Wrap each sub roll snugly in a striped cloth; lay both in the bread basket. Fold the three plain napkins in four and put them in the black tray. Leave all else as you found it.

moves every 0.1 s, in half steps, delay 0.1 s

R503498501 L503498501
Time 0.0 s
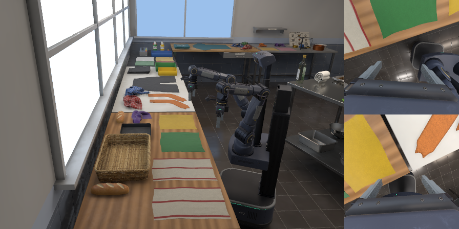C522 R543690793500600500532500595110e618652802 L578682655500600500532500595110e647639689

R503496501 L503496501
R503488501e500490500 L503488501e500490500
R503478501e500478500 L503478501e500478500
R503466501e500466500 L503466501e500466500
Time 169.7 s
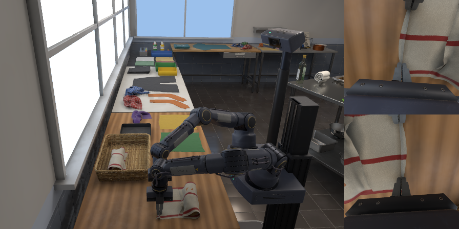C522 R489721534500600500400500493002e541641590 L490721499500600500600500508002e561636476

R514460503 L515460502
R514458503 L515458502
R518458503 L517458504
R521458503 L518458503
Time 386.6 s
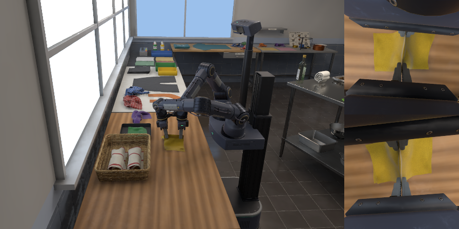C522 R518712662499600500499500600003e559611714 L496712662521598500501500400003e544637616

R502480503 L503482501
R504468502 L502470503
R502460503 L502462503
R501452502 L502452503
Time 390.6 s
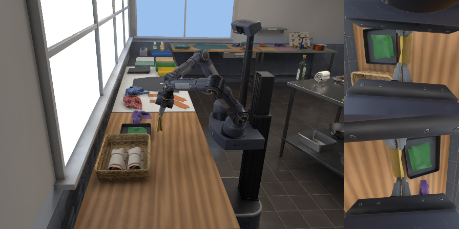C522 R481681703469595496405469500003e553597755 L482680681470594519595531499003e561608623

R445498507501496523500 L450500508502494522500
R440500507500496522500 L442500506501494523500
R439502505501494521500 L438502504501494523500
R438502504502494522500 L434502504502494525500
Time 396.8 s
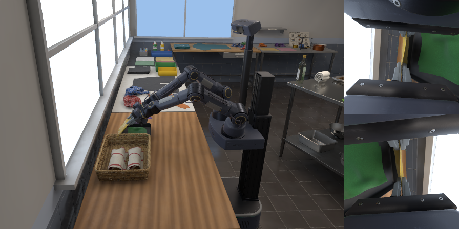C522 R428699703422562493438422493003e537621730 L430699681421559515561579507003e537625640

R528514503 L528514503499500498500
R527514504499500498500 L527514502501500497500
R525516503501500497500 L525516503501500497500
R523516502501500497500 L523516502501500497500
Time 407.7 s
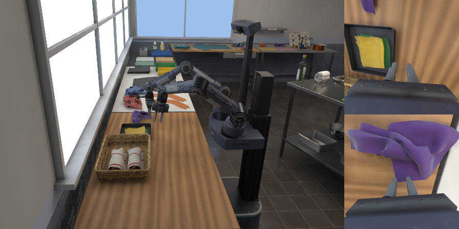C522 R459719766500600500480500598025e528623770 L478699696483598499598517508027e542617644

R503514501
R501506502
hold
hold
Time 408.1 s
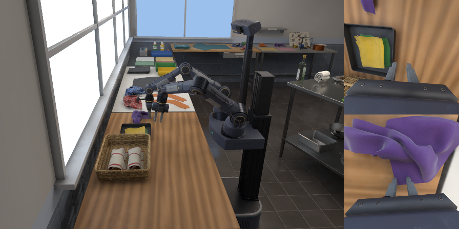C522 R459722766500600500480500598025e527624770 L478699696482598499598518508027e542617644

hold
R502500499
R502502499
R503504501
R503504501498500501492
hold
R502504499500500500500
hold
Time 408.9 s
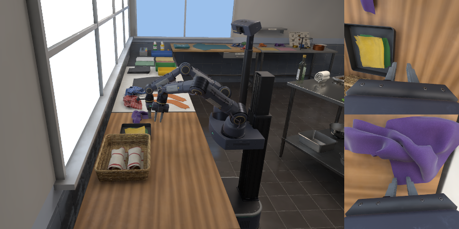C522 R459722766500600499480501598025e527624770 L478699696483598499598518508027e542617644

hold
hold
R503504501500500500491
hold
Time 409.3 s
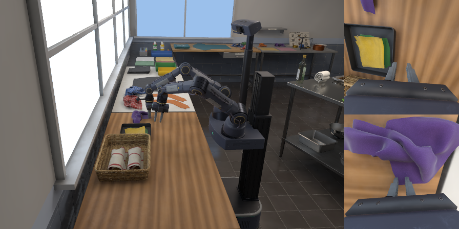C522 R459722766500600500480500598012e527624770 L478699696483598499598517508027e542617644

hold
hold
R504504500500500500495
hold
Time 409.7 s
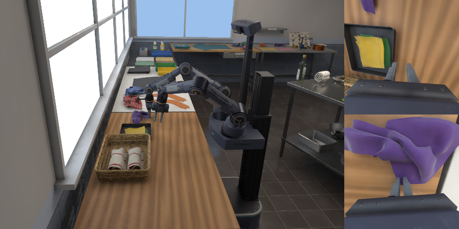C522 R459722766500600500480500598000e527624770 L478699696483598499598517508027e542617644

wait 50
R502498499
R503496501499500498518
R503494501499502498500
R502492503500504500538
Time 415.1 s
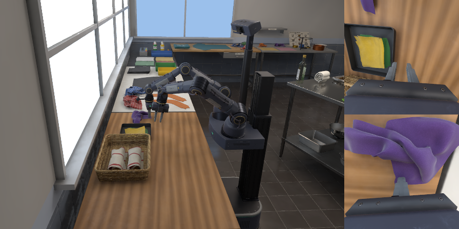C522 R459722766500600500481501598000e527624770 L478699696483598499598517508027e542617644

R499492506
R497496507
R499502503
R500506500
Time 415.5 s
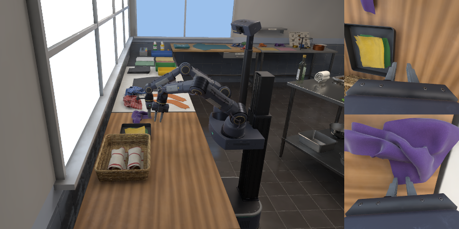C522 R458721768500600500482500598036e527624771 L478699696483598499598518508027e542617644

R502508499
R503506501
hold
R503506501
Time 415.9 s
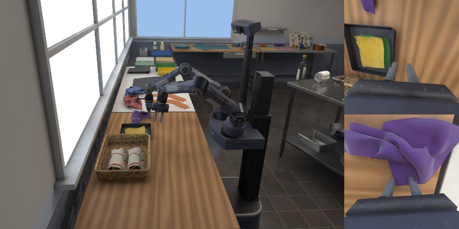C522 R458722767500600500482500598038e527625771 L478699696482598499598518508027e542617644

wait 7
R504508500
R504508500499500498495
R503506501
R504506500500500500495
hold
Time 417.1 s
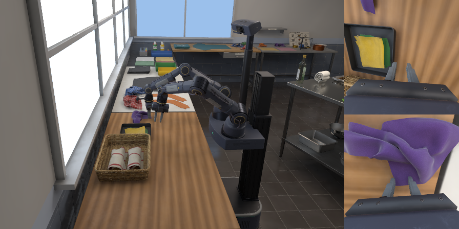C522 R458722768500600500482500598033e527625771 L478699696483598499598517508027e542617644

R503508498
hold
R503506498499500498493
hold
hold
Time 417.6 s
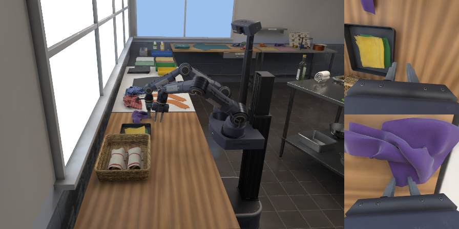C522 R458722768500600500482500598032e527625770 L478699696482598499598518508027e542617644

hold
R504508500500500500494
hold
hold
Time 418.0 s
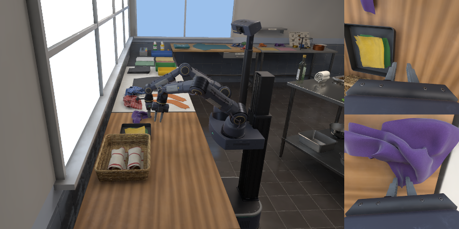C522 R458722768500600500482500598021e527625770 L478699696482598499598518508027e542617644

hold
R504506500499500498493
hold
hold
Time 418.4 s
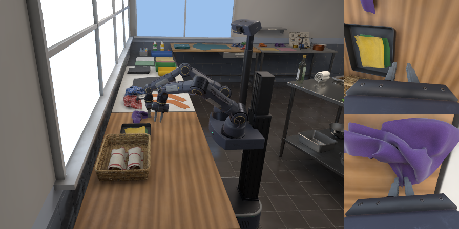C522 R458722768501600500482500598014e527625771 L478699696483598499598517508027e542617644

hold
R503508498500500500495
hold
hold
hold
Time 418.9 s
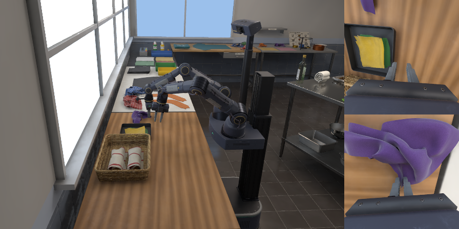C522 R458722768500600500483500598010e527625771 L478699696482598499598518508027e542617644

R506506498500500500495
R506506498500500500495
R504508500
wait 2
R504506500
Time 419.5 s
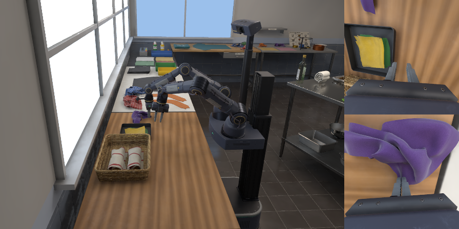C522 R458722768500600500483500598002e527625770 L478699696483598499598517508027e542617644

hold
hold
R504508500
hold
hold
R504506500
hold
R504508500
hold
R504506500
hold
R504508500
hold
hold
R504506500
hold
hold
R504508500
hold
hold
R504506500
hold
R504508500
hold
hold
R504506500
hold
hold
R504508500
hold
hold
R504506500
hold
R504508500
hold
hold
R504506500
hold
hold
R504508500
hold
hold
R504506500
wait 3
R503502501
R504506500
hold
hold
R504504500
hold
R508500497
R512494497
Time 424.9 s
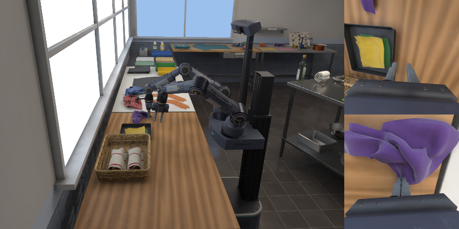C522 R458722767500600500483500598002e527624771 L478699696483598499598517508027e542617644

R518486495
R525482494500498500500
R531484492500496500500
R534488490500494500500
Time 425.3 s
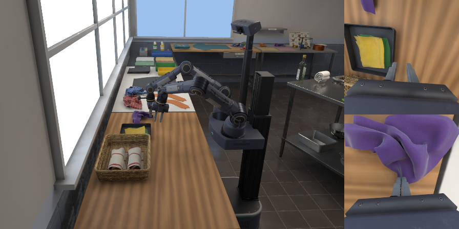C522 R463719766500600500481500598002e530620771 L478699696483598499598517508027e542617644

R537490488500492500500
R539492487500490500500
R540494489500492500500
R544494487499492498500
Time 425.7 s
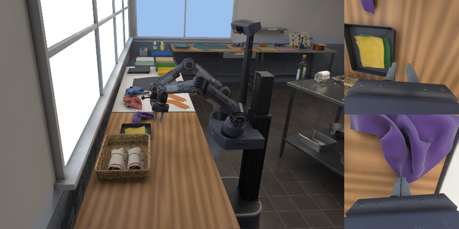C522 R471718764500600500475500597002e535613771 L478699696483598499598517508027e542617644

R544494487499492498500
R544496487500492500500
R540498489500492500500
R543498489500492500500
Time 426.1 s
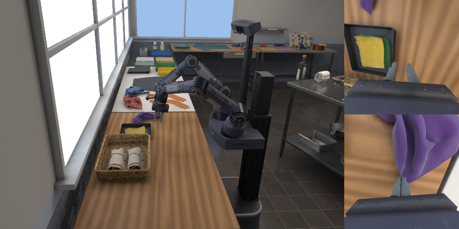C522 R480717761501600500469501595002e539608771 L478699696483598499598517508027e542617644

R543498489500492500500
R541498490500494500500
R541498490500494500500
R540498489500492500500
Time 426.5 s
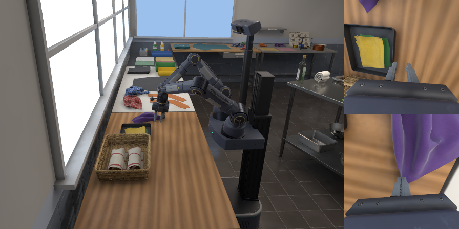C522 R488717759500600500465501594002e544604772 L478699696483598499598517508027e542617644

R541498490500492500500
R541498490500492500500
R541498490500494500500
R541500490500494500500
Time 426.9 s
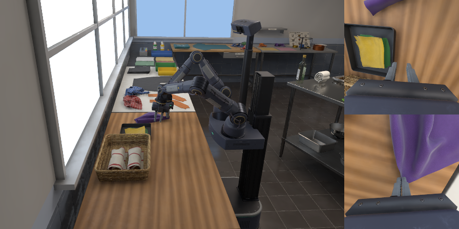C522 R497717757500600500459500591002e548601772 L478699696483598499598517508027e542617644

R538498492500494500500
R533498493500494500500
R526498496
R517500496500498500500
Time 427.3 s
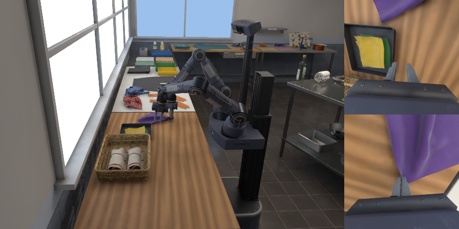C522 R504717756500600500456500590002e551598772 L478699696483598499598517508027e542617644

R511500498
R506498498
hold
hold
R504500500 L502498503499504498500
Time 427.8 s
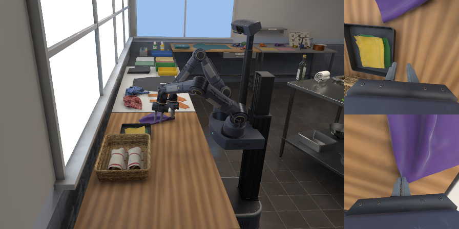C522 R505717756500600500456500590002e552598772 L478699696483598499598517508027e542617644

R510500501500498500500 L501498509499510498500
R515498502 L501500516498516497500
R520496502500498500500 L502500522498522497503
R524498504 L503500527498526497500
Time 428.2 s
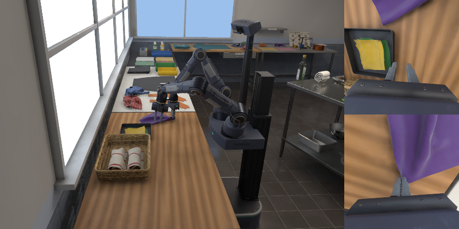C522 R507717756500600500455500589002e553597773 L478699698485599499599515499027e540619646

R528498503500498500500 L502500529495530496504
R528498503 L503502531494532494500
R528498503500498500500 L502502532497532495506
R528498503 L500500531497530495500
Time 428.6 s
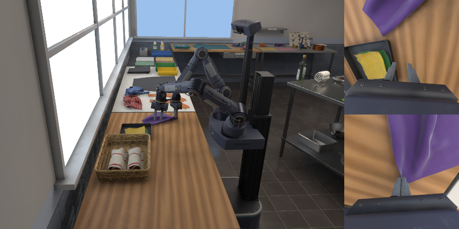C522 R512717757500600500454501589002e556595774 L478699705488599499597511477033e537622650

R528498503500498500500 L502500529497530495500
R529498505500498500500 L503502531497532495500
R528498503500498500500 L500502531497532495500
R528498503500498500500 L502504532497532495500
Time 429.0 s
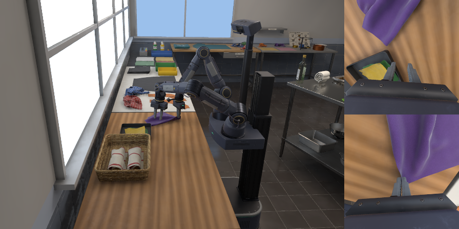C522 R518717758500600499452501588002e560594775 L478700712492600499589507454033e534626656

R528498503500496500500 L503504531500530496503
R530498502 L504506533500530496500
R527496502 L505510530500532496504
R528498503502498499500 L506510532500532496500
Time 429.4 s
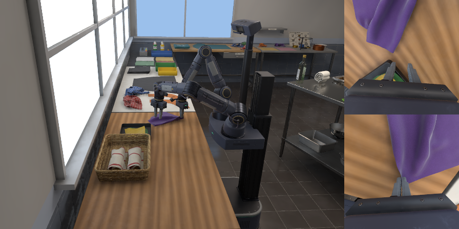C522 R524717758500600499451501587002e563592776 L478701719496600500576503435036e532630661

R528498503 L508512531500532496500
R525498503500498500500 L508512528501528497500
R523498502 L509510525501524497500
R517498501 L506508517499518498500
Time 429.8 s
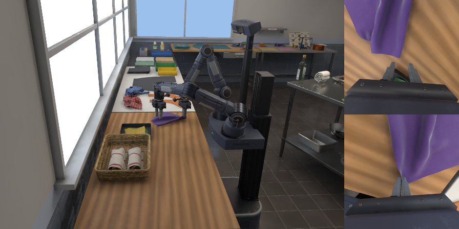C522 R529717759501600500450501586002e566591777 L480704725499600500560501420037e530633666

R512498500 L505504511499512498500e495516510
R507498500 L503502505
L501500502500502500500
L502498499
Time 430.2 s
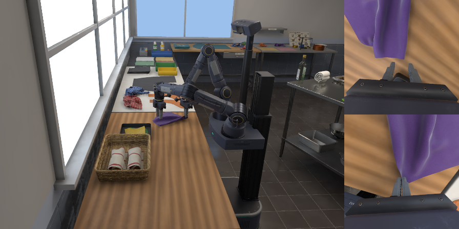C522 R531716760501600500449501586002e567591778 L480705727500600500554499416037e529635668

hold
R502498499
R499492498 L504496495502498499500
R496484498 L506494491505496497500
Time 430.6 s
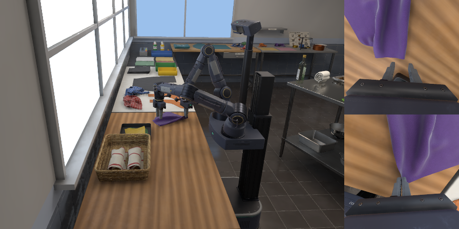C522 R531716760501600500450501586002e567591778 L480705727500600499554499416037e529635667

R492476495501502502500 L509492485508492497500
R490468495501506502500 L513492480510490496500
R487460494500506500500 L514490477511488495500
R487456494500506500500 L515488476512486492500
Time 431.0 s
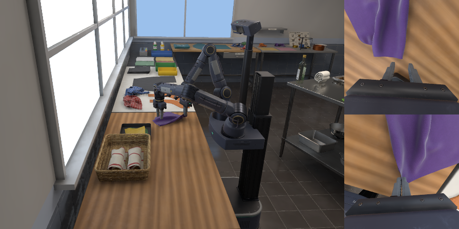C522 R529711759500600500452500588002e572589779 L482704724503600505558503419037e530633660

R484454494500506500500 L517488475512484492500
R487454494500508500500 L519488474512484492503
R487454494500508500500 L517488475513486494500
R487454494501508502500 L517490478513486494500
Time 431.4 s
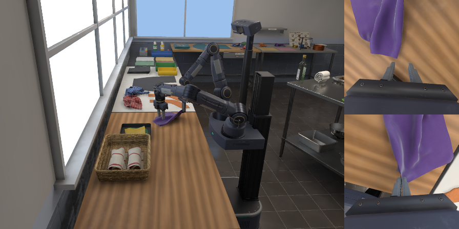C522 R525701758500600500456500590002e577588781 L485702719507599515568506427037e532631650

R488454493501506502500 L517490478512486492500
R488454493500506500500 L516490480514486491500
R490454495500508500500 L515490483514486491500
R490452495500510500500 L516492485512484492500
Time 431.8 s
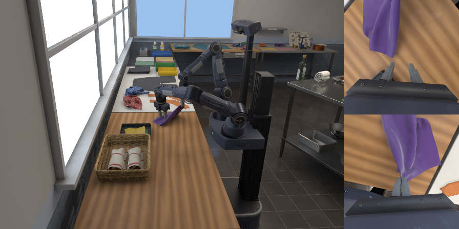C522 R522692757500600500461500592002e581587783 L488700715510596525575509435040e534630641

R491452494500510500500 L519492488513484494500
R491452494500510500500 L518492491513486494500
R491454494500512500500 L516496492512486492500
R491452494500512500500 L517496496512486492500
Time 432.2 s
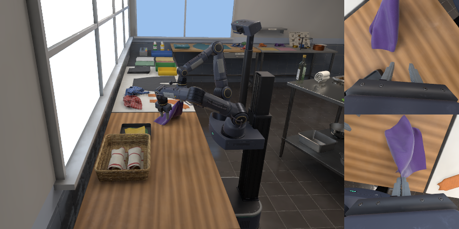C522 R520682756500600500468500595002e584587784 L492698713511593535582511444040e537630634

R493454493500512500500 L515496502513486494500
R493454493500512500500 L517496504514486496500
R493452493500512500500 L517496504516486495500e508512469
R493450493500510500500 L517496504516486495500e508514469
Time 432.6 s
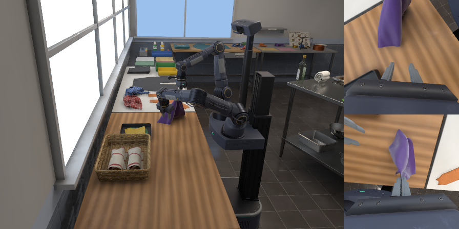C522 R518672754500600500477500597002e586587784 L495698713510589545588512455040e539631628

R496452493500510500500 L515496505514486496500
R496452493500512500500 L515496505514488496500
R496452493500512500500 L517496504516488495500
R496452493500512500500 L517498504516486495500
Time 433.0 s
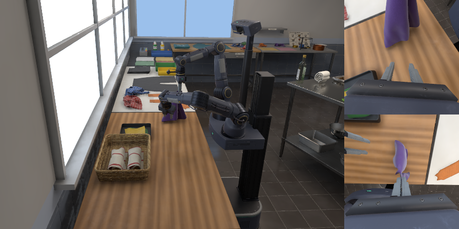C522 R516662753500600500485500599002e587587784 L497697714509583555593514465040e542632622

R498452494500512500500 L517498504517486496500
R500454493500514500500 L515496505515488498500
R500452493501514502500 L517498504514486496500
R499452491500514500500 L518498505514486496503
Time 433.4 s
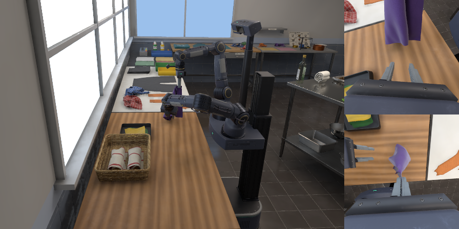C522 R516652751500600500494500600002e587587784 L501697715505576565596514476040e545633616

R499452491500512500500 L518498505516488495500
R499454491500512500500 L518498505516488495500
R502458492500512500500 L517498504516486495500
R503464493500510500500 L517498504515486498500
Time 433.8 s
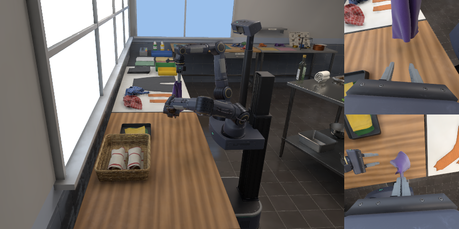C522 R515642749500600500504500600002e586586783 L504697716501568573598513487043e548636611

R503470493500508500500 L518498505515486498500
R502480496500506500500 L518500505514488496500
R502494499 L517500504514488496500
R501504502 L517500504514486496500
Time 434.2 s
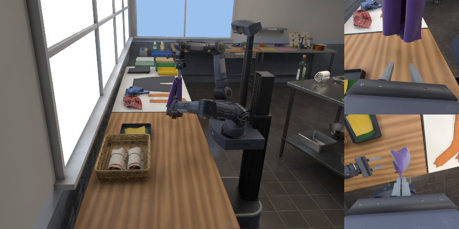C522 R515636748500600500509500600002e585586782 L507697717495560580599511498043e551639606

R503512501 L518500505516486495500
R503516501 L518502505517488496500
R503520501 L518502505515488498500
R501522502 L518502505514486496500
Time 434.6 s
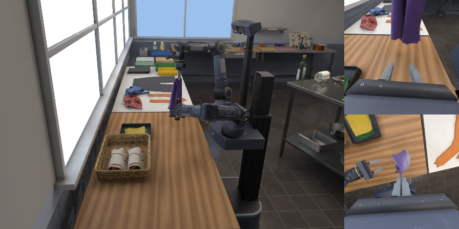C522 R515639748500600500509500600002e586586782 L510698718488551585599508509043e553643602

R501524502 L519502504514486496500
R503524501 L517504504514488496500
R503522501 L517504504514488496500
R503518501 L515502505512490497500
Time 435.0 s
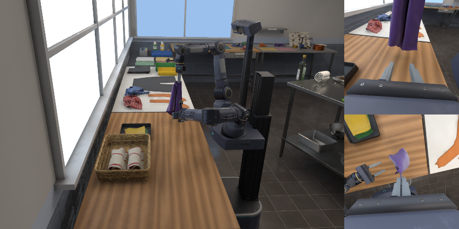C522 R515645748500600500509500600002e586586783 L514698719481542589598503519043e555648599

R503512501 L512502504509492499500
R503508501 L508502502506496498500
L506500501
hold
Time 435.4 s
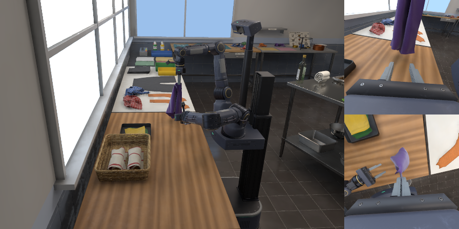C522 R515647748500600500509500600002e586586783 L516699719477537590597500524043e556652597

hold
hold
hold
hold
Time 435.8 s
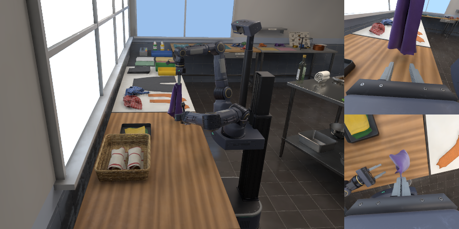C522 R515647748500600500509500600002e586586783 L516699719478537590597500524043e556652597

hold
hold
hold
hold
